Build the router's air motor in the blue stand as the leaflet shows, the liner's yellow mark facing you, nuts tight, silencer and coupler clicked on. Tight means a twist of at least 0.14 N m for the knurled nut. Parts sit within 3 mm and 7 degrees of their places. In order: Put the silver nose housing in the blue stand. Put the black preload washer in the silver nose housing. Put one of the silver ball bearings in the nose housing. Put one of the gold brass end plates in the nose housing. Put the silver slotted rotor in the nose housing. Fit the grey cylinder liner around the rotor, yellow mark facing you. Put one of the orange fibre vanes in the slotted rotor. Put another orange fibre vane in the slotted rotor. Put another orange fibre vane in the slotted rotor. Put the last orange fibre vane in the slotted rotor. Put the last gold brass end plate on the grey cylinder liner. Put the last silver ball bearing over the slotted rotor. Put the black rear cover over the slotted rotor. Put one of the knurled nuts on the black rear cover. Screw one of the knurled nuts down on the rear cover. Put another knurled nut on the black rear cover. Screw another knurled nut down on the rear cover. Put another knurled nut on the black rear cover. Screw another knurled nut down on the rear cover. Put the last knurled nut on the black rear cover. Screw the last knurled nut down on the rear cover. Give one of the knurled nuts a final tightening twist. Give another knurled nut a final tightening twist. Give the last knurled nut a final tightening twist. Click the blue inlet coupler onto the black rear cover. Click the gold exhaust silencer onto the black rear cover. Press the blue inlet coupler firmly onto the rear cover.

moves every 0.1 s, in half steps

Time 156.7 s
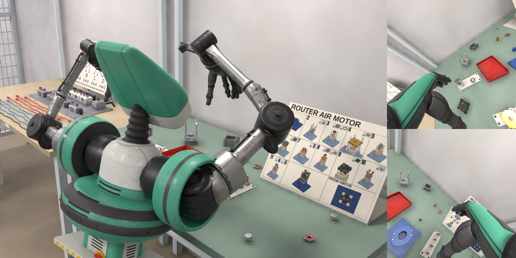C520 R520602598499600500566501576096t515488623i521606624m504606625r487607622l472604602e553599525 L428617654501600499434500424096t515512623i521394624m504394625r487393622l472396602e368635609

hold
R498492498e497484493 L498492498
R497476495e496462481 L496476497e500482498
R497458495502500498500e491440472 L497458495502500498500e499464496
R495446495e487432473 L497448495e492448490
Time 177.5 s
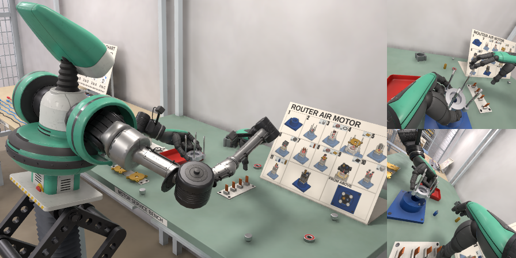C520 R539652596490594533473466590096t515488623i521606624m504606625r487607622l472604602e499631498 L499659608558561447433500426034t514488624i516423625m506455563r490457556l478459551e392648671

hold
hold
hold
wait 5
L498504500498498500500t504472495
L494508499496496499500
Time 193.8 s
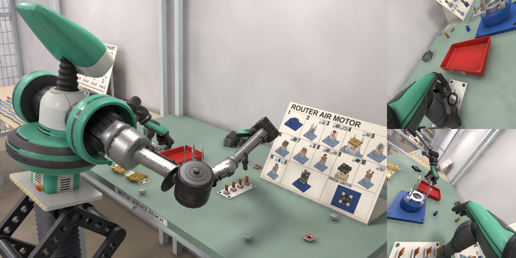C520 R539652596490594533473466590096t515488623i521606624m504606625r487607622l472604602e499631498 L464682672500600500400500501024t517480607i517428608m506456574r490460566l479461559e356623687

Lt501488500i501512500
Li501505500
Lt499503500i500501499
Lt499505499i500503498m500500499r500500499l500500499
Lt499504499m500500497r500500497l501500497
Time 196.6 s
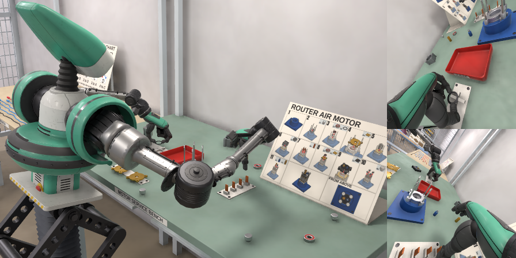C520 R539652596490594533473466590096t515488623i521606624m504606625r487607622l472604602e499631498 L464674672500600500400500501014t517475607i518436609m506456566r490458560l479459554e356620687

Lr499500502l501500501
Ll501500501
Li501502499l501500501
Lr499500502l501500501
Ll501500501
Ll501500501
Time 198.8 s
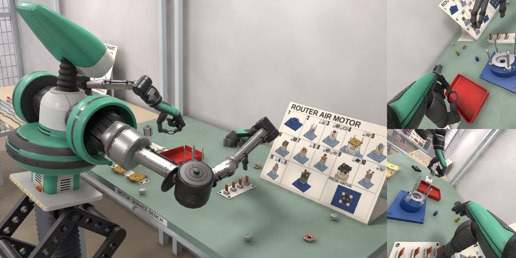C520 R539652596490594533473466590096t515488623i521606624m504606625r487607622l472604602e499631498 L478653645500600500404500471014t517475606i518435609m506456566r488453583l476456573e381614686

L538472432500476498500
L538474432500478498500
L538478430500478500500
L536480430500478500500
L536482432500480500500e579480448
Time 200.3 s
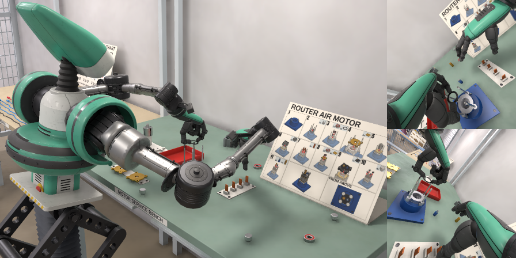C520 R539652596490594533473466590096t515488623i521606624m504606625r487607622l472604602e499631498 L499648606500600500422500438014t517475606i518435609m506456566r488453583l476456573e425609657

hold
hold
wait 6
Lr502507500l502505500
Lr500496507l501498505
Lr500493508l500495507
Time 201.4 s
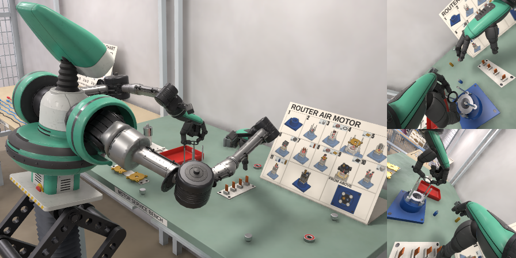C520 R539652596490594533473466590096t515488623i521606624m504606625r487607622l472604602e499631498 L499648606500600500422500438014t517475606i518435609m506456566r489453587l477457576e425609657

Lr499493509l500495507
Lr500492508l499494507
Lr500491507l498493507
Lr500490507l499493506
Lr500490506l500492506
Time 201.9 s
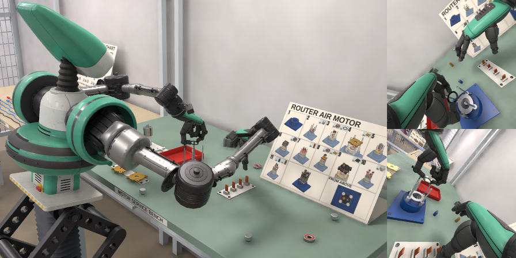C520 R539652596490594533473466590096t515488623i521606624m504606625r487607622l472604602e499631498 L499648606500600500422500438014t517475606i518435609m506456566r488439600l475446587e425609657

Lr500489506l501494505
Lr500490505l501495504
hold
hold
Lr500507503l500506502
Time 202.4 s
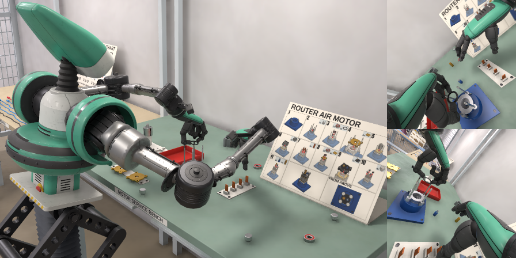C520 R539652596490594533473466590096t515488623i521606624m504606625r487607622l472604602e499631498 L499648606500600500422500438014t517475606i518435609m506456566r488428606l476441592e425609657

Lr500501504l500503503
Lr500495504l501501503
Lr500490504l501491504
Lr500492503l501490504
Lr500494503l500492503
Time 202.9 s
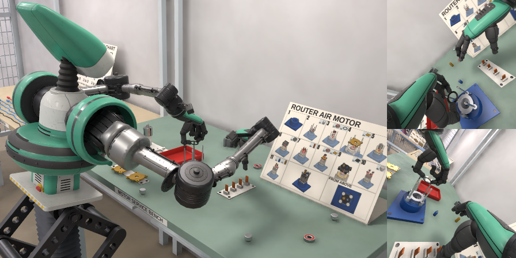C520 R539652596490594533473466590096t515488623i521606624m504606625r487607622l472604602e499631498 L499648606500600500422500438014t517475606i518435609m506456566r488422613l477436598e425609657

Lr500495503l500495503
Lr500496503l500496503
Lr500496503l500496502
hold
hold
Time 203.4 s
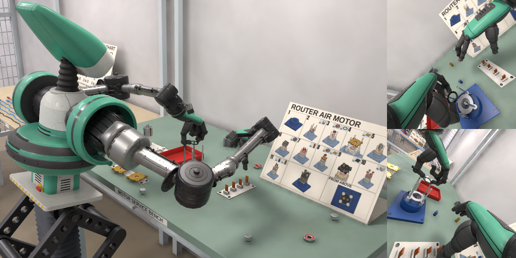C520 R539652596490594533473466590096t515488623i521606624m504606625r487607622l472604602e499631498 L499648606500600500422500438014t517475606i518435609m506456566r488415617l477430602e425609657

Lr500496502l498504503
Lr500495502l500506502
Lr500495502l500495502
Lr500495502l501490501
Lr500495501
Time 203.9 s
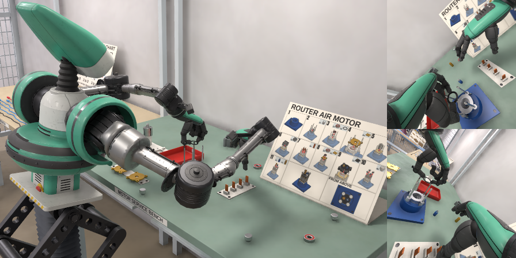C520 R539652596490594533473466590096t515488623i521606624m504606625r487607622l472604602e499631498 L499648606500600500422500438014t517474606i518436608m506456566r488408620l476425605e425609657

Lr500495501l500494501
Lr500495501l500496501
Lr500495501l500496501
hold
hold
L498502502500506500500
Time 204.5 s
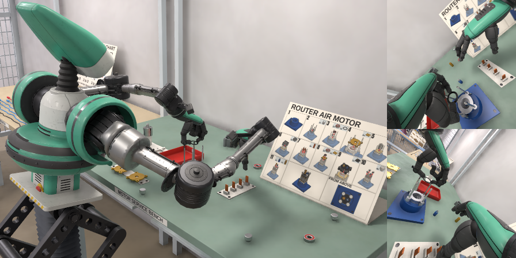C520 R539652596490594533473466590096t515488623i521606624m504606625r487607622l472604602e499631498 L499648606500600500422500438014t517474606i518436608m506456566r488401621l476419606e425609657

L498504502498514498500
L499504504498518498500
L499506504498518498500e486498518
L498518502
L498530500500504500500
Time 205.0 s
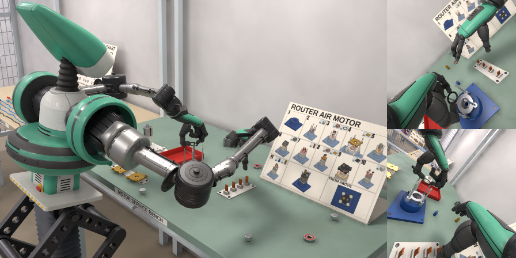C520 R539652596490594533473466590096t515488623i521606624m504606625r487607622l472604602e499631498 L499651607502600499414501449014t517474606i518436608m506456566r488401621l476419606e422610661

L500538500
L500542500
L500542500
L500540500
L500532500
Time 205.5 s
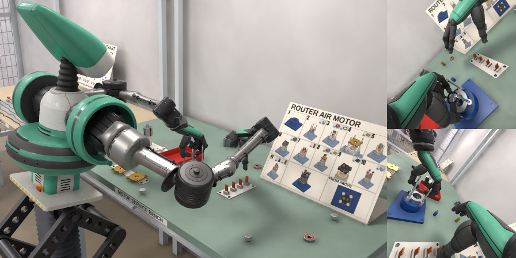C520 R539652596490594533473466590096t515488623i521606624m504606625r487607622l472604602e499631498 L499662607501600499414501449014t517474606i518436608m506456566r488401621l476419606e422616661

L500522500
L500512500
hold
hold
hold
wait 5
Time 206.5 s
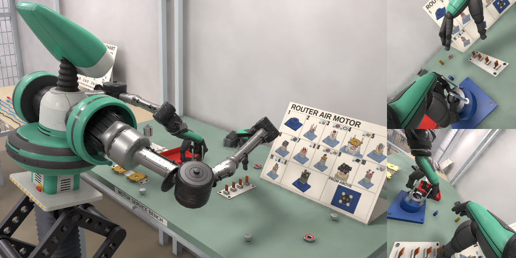C520 R539652596490594533473466590096t515488623i521606624m504606625r487607622l472604602e499631498 L499665607501600499414501449014t517474606i518436608m506456566r488401621l476419606e422617661

L498502500499500496500
L498504500497500493500
L498504502
L498504502
L500506500
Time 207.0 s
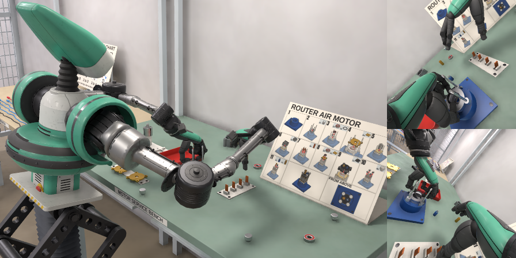C520 R539652596490594533473466590096t515488623i521606624m504606625r487607622l472604602e499631498 L499666607504600498414503449014t517474606i518436608m506456566r488401621l476419606e420618662

L500506500
hold
hold
hold
Lt498507504i499493498r500495500l499496501
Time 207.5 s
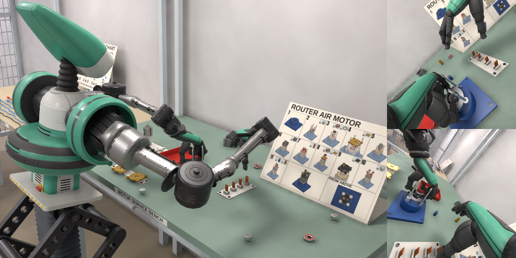C520 R539652596490594533473466590096t515488623i521606624m504606625r487607622l472604602e499631498 L499667607504600498414503449014t517475606i518436608m506456566r488401621l476419606e420619662

Lt498511506
Lt497513509i497487504r500495500l499496501
Lt499508506i501487504r500496500l500495500
Lt499505505i503498504l500495500
Lt499505504i504500504l499495499
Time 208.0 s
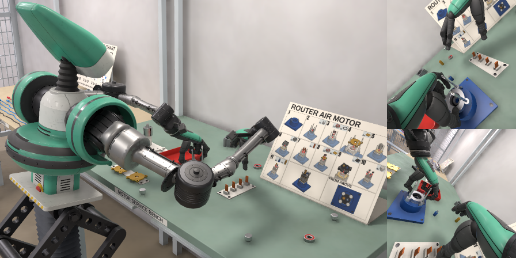C520 R539652596490594533473466590096t515488623i521606624m504606625r487607622l472604602e499631498 L499665607504600497414503449029t515483614i519423611m506456566r488393621l475410607e420619662

Ll499495499
Lt498505504i500499503l499495499
Lt498506504i499497503
Lt497507504i499496503l500497499
Lt497511504i500496503l499496499
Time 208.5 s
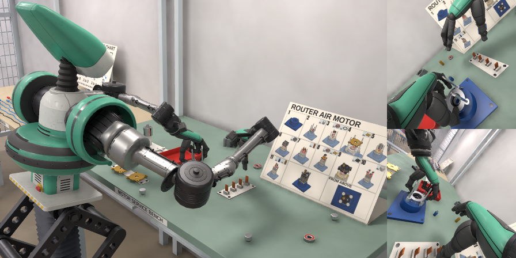C520 R539652596490594533473466590096t515488623i521606624m504606625r487607622l472604602e499631498 L499665607504600497414502449030t515482617i519420617m506456566r488393621l474404605e421618662

Lt496514504i500496502
L496512499t496518504i500495502l499497499
L496502499t495520503i500495502l499496499
L494488499t495520502i500495502e500488502
L498460500t499506501i501499502l500497499e502474500
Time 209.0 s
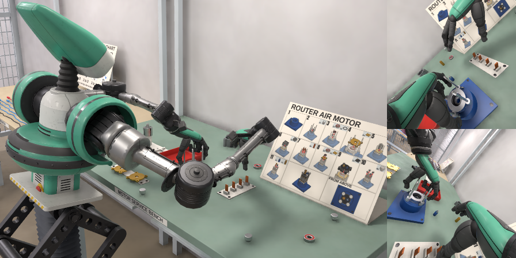C520 R539652596490594533473466590096t515488623i521606624m504606625r487607622l472604602e499631498 L499662607504600497414502449054t510503621i519412621m506456566r488393621l472398603e421617662

L500446500t501498502i501502503l500497499
L500442498t502495502
L500442498t502497502i501501502
L500442500i501498501
L498446500i501497502
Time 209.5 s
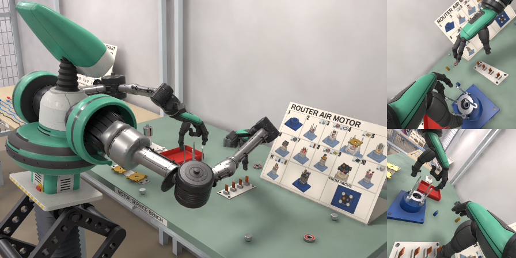C520 R539652596490594533473466590096t515488623i521606624m504606625r487607622l472604602e499631498 L499647607504600498414503449050t512499624i521413624m506456566r488393621l472396602e421611662

L498452500i500497501
L500460500i500497501e500476500
L500476500i500496500
hold
Li500498500
hold
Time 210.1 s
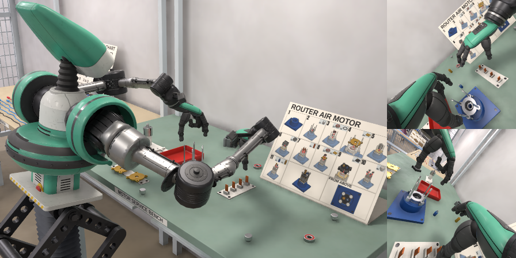C520 R539652596490594533473466590096t515488623i521606624m504606625r487607622l472604602e499631498 L499640607504600498414503449053t512499624i521407625m506456566r488393621l472396602e422606662

hold
Rm500499500
Ri498500500m500485500r500492501l500498501
Ri496500500m500453485r500462496l502480507
Ri495500500m501445465r502437471l505448498
Rm502457453r502446450l507438471
Ri498500500m502482464r502473451l505458452
